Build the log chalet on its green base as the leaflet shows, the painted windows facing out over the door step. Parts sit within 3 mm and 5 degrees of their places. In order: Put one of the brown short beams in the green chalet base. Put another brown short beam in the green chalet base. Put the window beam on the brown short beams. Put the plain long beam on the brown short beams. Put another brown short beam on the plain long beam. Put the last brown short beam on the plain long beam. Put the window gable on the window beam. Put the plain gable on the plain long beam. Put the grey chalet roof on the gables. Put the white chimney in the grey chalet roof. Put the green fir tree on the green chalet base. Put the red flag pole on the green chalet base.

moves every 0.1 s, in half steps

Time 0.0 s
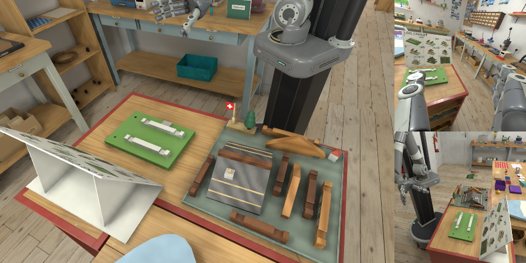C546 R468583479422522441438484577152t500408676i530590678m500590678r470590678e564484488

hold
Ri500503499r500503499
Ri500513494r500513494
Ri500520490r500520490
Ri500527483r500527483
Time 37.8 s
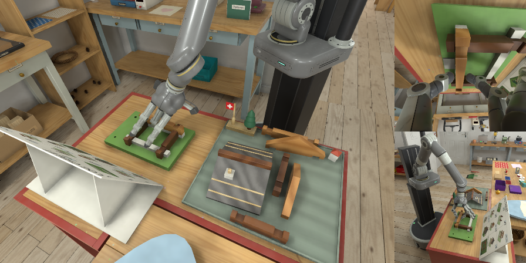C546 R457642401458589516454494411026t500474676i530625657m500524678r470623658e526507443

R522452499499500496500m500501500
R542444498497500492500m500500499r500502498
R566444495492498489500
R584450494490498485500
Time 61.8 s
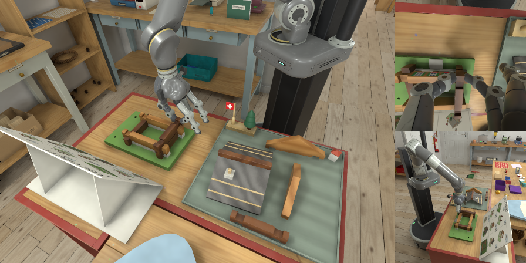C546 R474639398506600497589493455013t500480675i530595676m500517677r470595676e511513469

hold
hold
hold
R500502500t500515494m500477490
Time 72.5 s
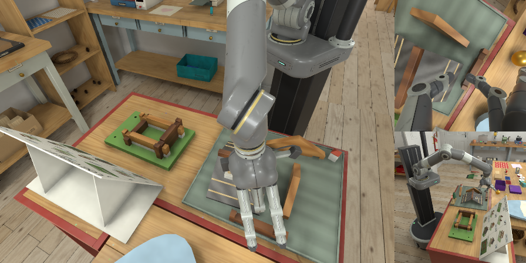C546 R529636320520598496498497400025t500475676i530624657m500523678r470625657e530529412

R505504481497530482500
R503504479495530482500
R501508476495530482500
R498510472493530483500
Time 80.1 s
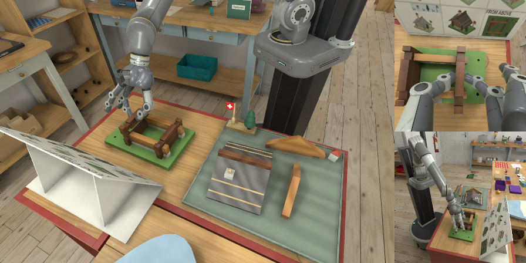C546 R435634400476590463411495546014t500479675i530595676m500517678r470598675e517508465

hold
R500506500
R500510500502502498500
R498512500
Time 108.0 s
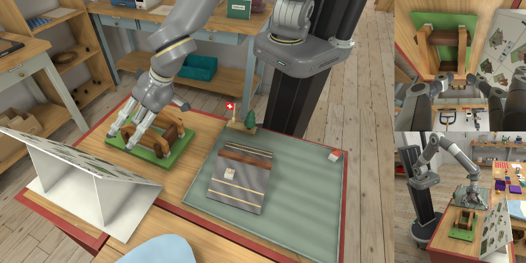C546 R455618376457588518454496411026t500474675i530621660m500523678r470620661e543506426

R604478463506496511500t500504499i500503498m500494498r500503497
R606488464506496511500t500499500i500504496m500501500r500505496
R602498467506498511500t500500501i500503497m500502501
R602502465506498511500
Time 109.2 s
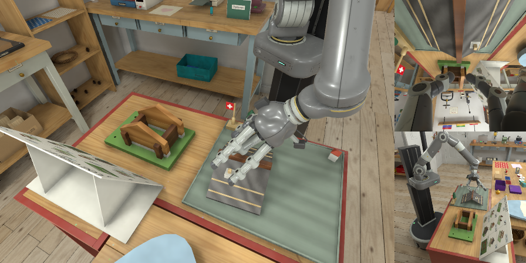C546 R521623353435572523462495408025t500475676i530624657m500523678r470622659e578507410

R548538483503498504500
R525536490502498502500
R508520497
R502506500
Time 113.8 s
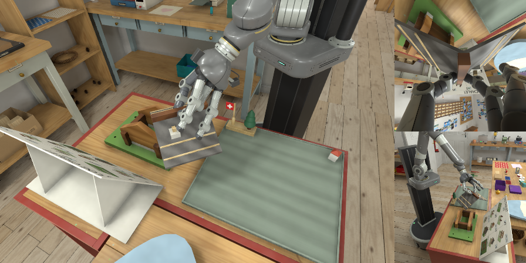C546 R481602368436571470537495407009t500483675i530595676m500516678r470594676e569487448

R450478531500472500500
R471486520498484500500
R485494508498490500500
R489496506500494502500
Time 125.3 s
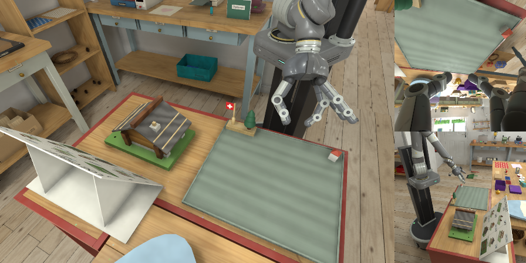C546 R564616367493584446598495479036t500469676i530625657m500528678r470625657e579481466

R529500492498482498500e517512504
R527498490496480499500e499500496
R521504491496480499500e488500490
R539508490496470501500
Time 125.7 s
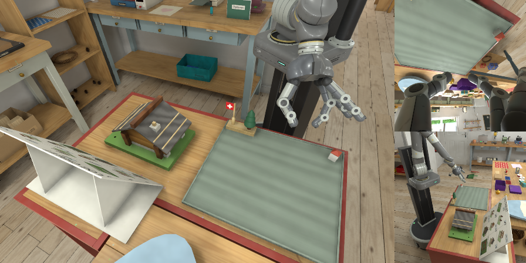C546 R569615365499583444599494490036t500469676i530625657m500528678r470625657e580482466

R559512487496458501500
R569518486496450501500
R569518488496448501500
R556518496498458500500
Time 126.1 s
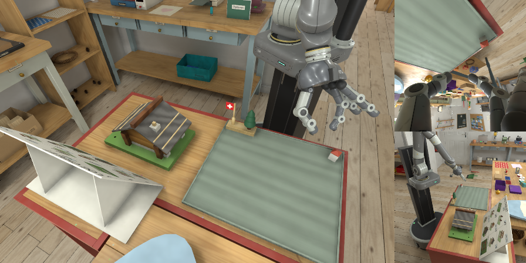C546 R583619363517582445597495522036t500469676i530625657m500528678r470625657e575483461

R553520500498462498500
R551526503498462498500
R549530503500462498500e469514456
R547538505500462498500
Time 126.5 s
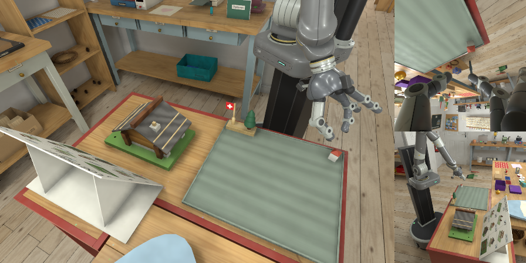C546 R594625363532581452587495549036t500469676i530625657m500528678r470625657e568486453

R546550508498464498500
R538562509498470498500
R529568508500476500500
R519560505500484500500
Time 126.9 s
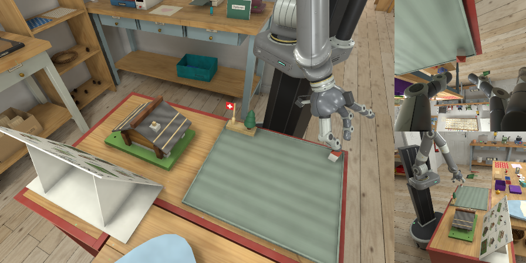C546 R602639365542581459574495567036t500469676i530625657m500528678r470625657e558493437

R508546503
R503524504
hold
R498500502
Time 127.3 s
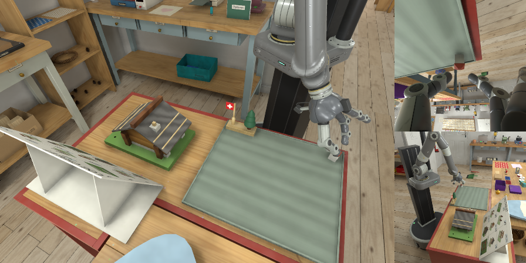C546 R603643365543581459573495568036t500469676i530625657m500528678r470625657e556497430

R498500500
hold
hold
R500510500
R498522500
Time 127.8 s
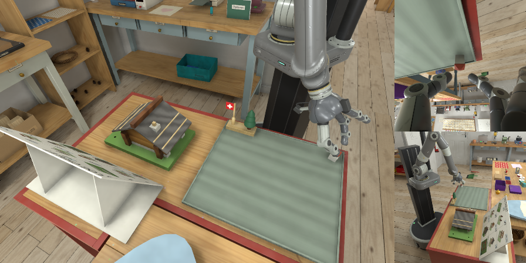C546 R603644365543581459574495567036t500469676i530625657m500528678r470625657e556498429

R498530500
R500530500
R500524500
R500516500
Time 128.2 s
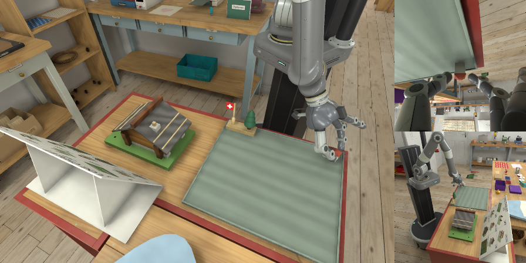C546 R603650365543581460574494568036t500469676i530625657m500528678r470625657e556502423

R498508500
R500502500
hold
hold
Rt500504500m500496500
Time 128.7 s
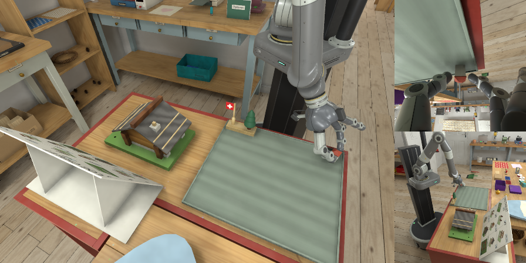C546 R603652365543581460574495567036t500469676i530625657m500528678r470625657e556503422

Rt500512500m500488500
hold
Rt500503499i500499501m500495498r500499501
Rt500505498i500494505m500490496r500496504
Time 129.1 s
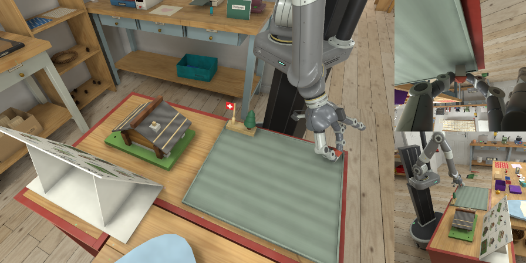C546 R602652365543581460574495567021t500477676i530624657m500521679r470625657e556503422

Rt500509496i500493506m500483493r500493506
Rt500510496i500492506r500491507
Rt500511496i500492506m500484494r500491507
Ri500492506r500494504
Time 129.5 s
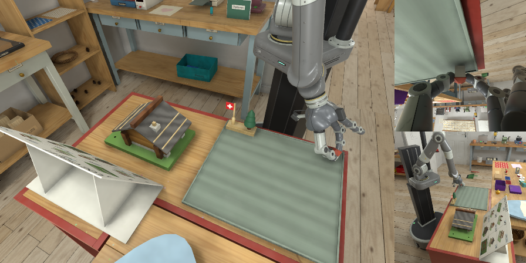C546 R602652365543581460574495567019t500477675i530615664m500519677r470612668e556503422

Ri500492505r500497502
Ri500492505
R500496500i500492505r500502499
R498482500i500492505
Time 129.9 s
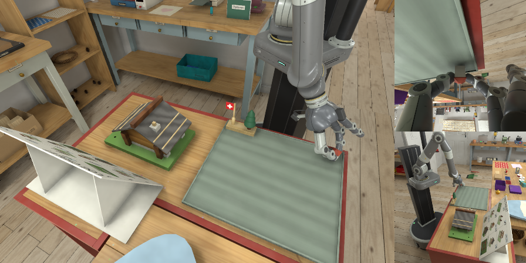C546 R602651365543581460574495567019t500477675i530606671m500519677r470606672e556502422

R494466499500502500500i500492505
R478454491500510500500
R461452481500522500500
R444456476500530500500
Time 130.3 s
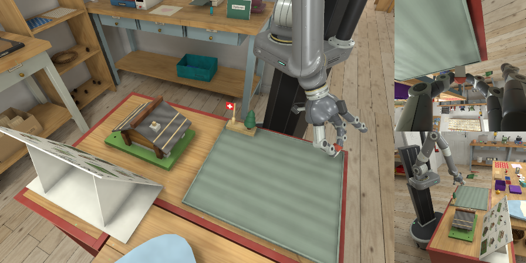C546 R598642363539581456579495561019t500477675i530598675m500519677r470608670e556496432

R432460474500534500500i500500499
R427464472500536500500
R426470474500536500500i500499500
R424472477500536500500i500497501
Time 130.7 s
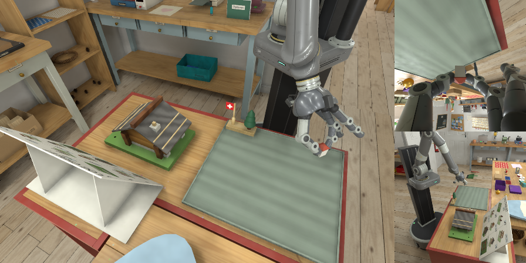C546 R582635357526581447592494538019t500477675i530598675m500519677r470608670e558492441

R422472479500538500500
R422474481498538500500
R423476485498536502500
R421478487500536502500
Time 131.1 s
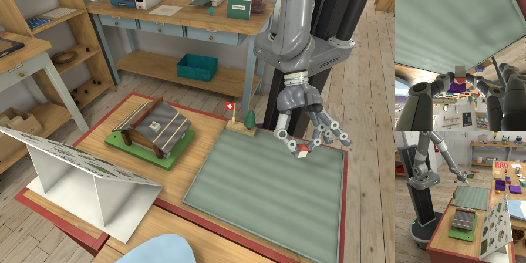C546 R564629353511581442599494510019t500477675i530595676m500519677r470608670e561489445

R422478489500538500500
R420480491500538500500
R420480493500536502500
R422480495500536502500
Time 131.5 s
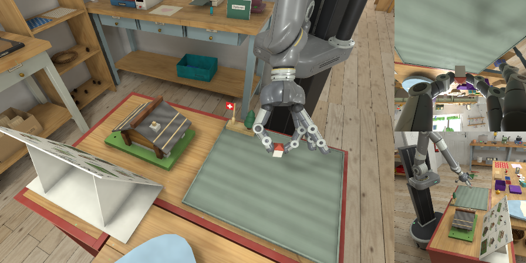C546 R547625351494581441598494482019t500477675i530595676m500519677r470608670e564488447

R421480499500538502500
R421480501500538502500
R422480503500536502500
R422482505500536502500
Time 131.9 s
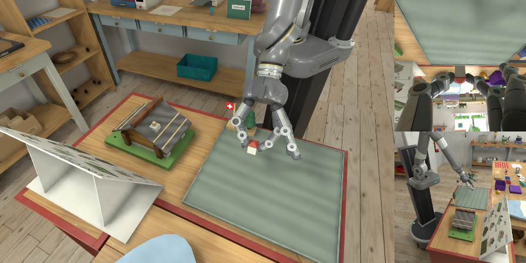C546 R529621351478581445590494456019t500477675i530595676m500519677r470608670e570488445

R422484507500538500500
R426486509500538502500
R425486513500538502500
R427486515500538502500
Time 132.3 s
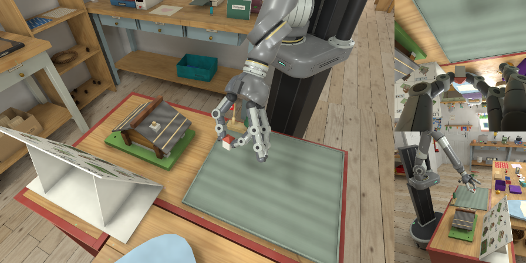C546 R513618353464581453573494432019t500477675i530595676m500519677r470608670e576489440

R427486515500536502500
R432488516500536502500
R434488518500538502500
R436488519500538502500
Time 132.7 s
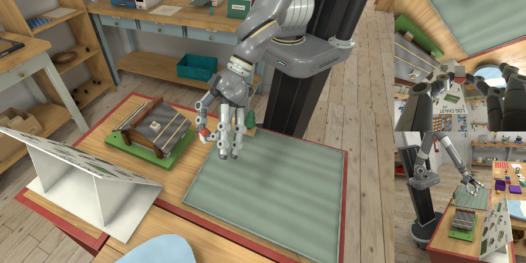C546 R497615357452581465552494415019t500477675i530595676m500519677r470608670e581492433

R436490521502538502500
R439492523502538502500
R443492522500536502500
R445492524500536502500
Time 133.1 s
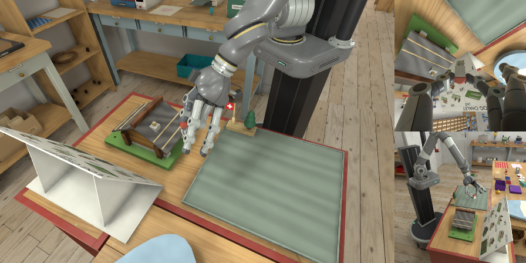C546 R484613363444581480526494404019t500477675i530595676m500519677r470608670e585497424

R447492526500536502500
R449494526500538500500
R451496527500538500500
R453496527502536502500
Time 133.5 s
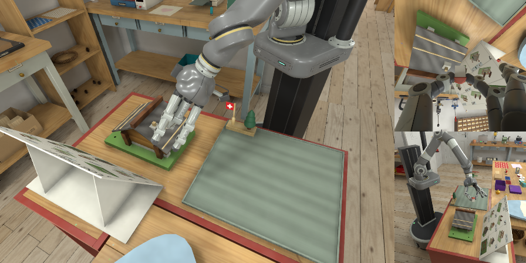C546 R472611369441581497498494400019t500477675i530595676m500519677r470608670e585504415

R455496527502536502500e497542454
R459500526500536500500e491542455
R461504526500536500500
R467506523500532500500
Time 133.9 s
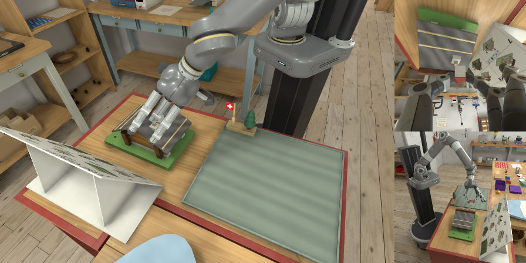C546 R463611375442581513470495405019t500477675i530595676m500519677r470608670e583512405

R475510520500528500500
R482516515500522502500
R487520510500514502500
R493514505500506500500
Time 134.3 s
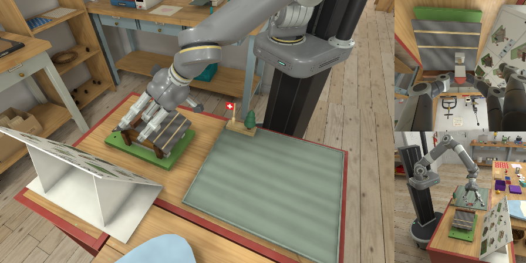C546 R459615378445580523455494411019t500477675i530595676m500519677r470608670e579519399

hold
hold
hold
hold
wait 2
